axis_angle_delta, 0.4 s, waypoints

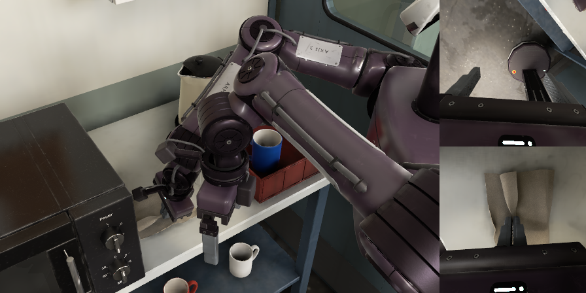R 553 -59 27, 30 -22 -93, 61 -70 37, 2. L 370 182 292, -1 0 -100, -13 -99 0, 110. Camera 288 661 866, 14 -76 -64, -98 -19 1

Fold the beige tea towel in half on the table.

right position: 0.0 0.0 0.0; rotation: 0.09 -1.00 0.00 0.4; gripper: 1.6
left position: 0.0 0.0 0.0; rotation: 0.99 0.11 0.03 0.1
